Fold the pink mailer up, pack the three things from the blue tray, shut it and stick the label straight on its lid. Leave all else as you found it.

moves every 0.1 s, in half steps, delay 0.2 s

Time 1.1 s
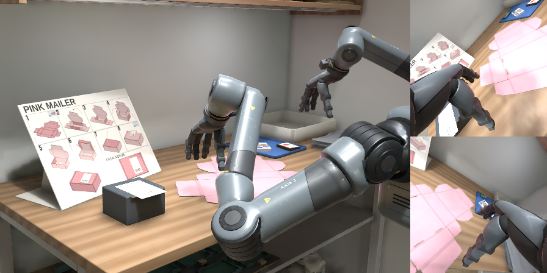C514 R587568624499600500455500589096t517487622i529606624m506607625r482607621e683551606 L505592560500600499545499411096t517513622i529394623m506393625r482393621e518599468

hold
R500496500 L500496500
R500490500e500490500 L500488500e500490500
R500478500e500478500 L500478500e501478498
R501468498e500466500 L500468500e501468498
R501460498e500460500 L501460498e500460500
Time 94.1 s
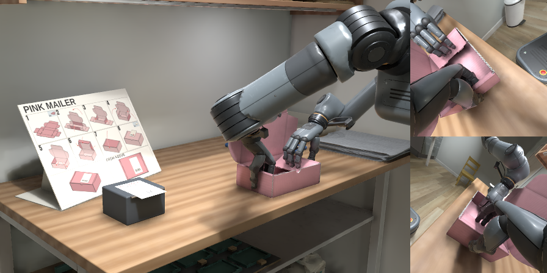C514 R578611624488599490425484436049t517515624i526579624m506582625r485579621e659515613 L539619593474594481424467444005t517459622i525438623m506437622r486439621e517552505

R496506503503500495500m500498500
hold
Rm500498500
Rm500498499
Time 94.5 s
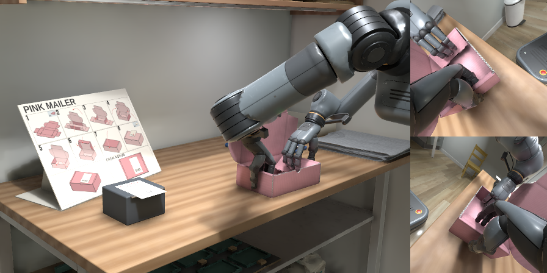C514 R578612624494600495424493436048t517515623i526578624m506580625r485579621e658513613 L539619593474594481424467444005t517459622i525437623m506437622r486439621e517552505

Ri500501501
R498504504501500498500t500503500r500497500
R498508504504500496500t500505500m500499500r500495500
R498512504507500490500m500500501
R496512504508500488500t500504500i500500499m500500501r500495500e487496495
R494514504511500488500t500504500r500495500e487498495
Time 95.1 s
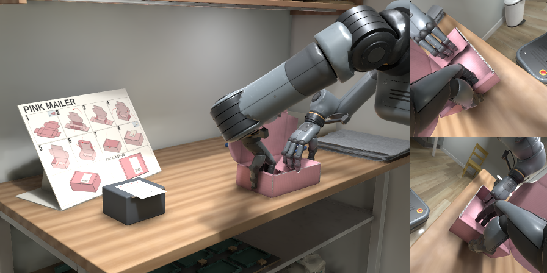C514 R578612625497600497424496436045t517518624i526579625m506579624r485576621e656512613 L539619593474594481424467444005t517459622i525438623m506437622r486439621e517552505

R496514504511502488500r500501500e484496496
R496514504508502488500t500503500m500500499e482498495
R496514504508500488500t500503500e480500495
R496514504509500487500t500503500e481498493
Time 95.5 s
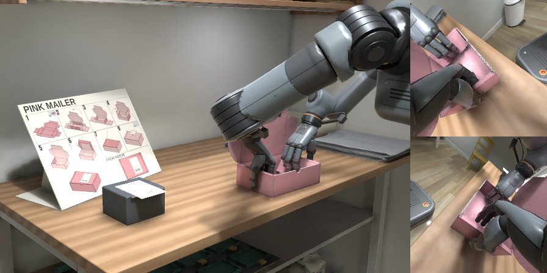C514 R578615625506600505423508436041t517522624i526579624m506580625r485574621e653512612 L539619593474594481424467444005t517459622i525438623m506437622r486439621e517551505

R496512504511502488500t500503500e478498495
R496512504510502489500t500503500e482500495
Rt500503500
Rt500503500
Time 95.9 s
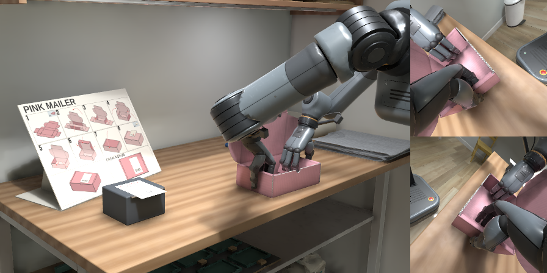C514 R578617626515598513424520438037t517525624i526579624m506580624r485575621e649511611 L539619593474594481424467444005t517459622i525437623m506437622r486439621e517551505

Rt500499500
Rt500505499i500496500m500498500
hold
hold
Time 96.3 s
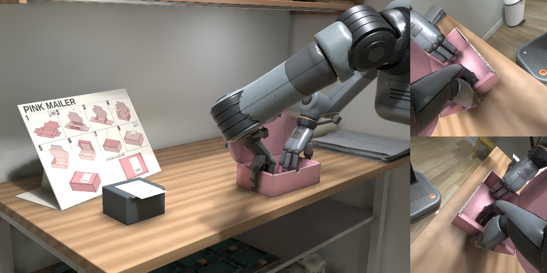C514 R578617626515598513424520438036t517526624i526578624m506579624r485575621e649511611 L539619593474594481424467444005t517459622i525437623m506437622r486439621e517551505

R498504504496500503500t500505499i500497500r500499500
R498502504492500507500t500506498i500496500m500498500
R500502504490500511500t501507498
R500502504490500511500t501508498i500495500m500498500
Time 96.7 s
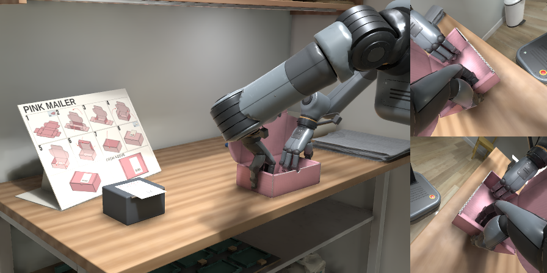C514 R578617626512599510424515437032t517528623i526577625m506578624r485575621e650512611 L539620593474594481424467444005t517459622i525438623m506437622r486439621e517551505

R498502504490500511500t501509498i500494499m500498499r500499500
R499502502490500511500t501509498i500493499m500497499
R499502502490500511500t501510498r500499500
R498502504490500511500t501511497i500493499r500499500
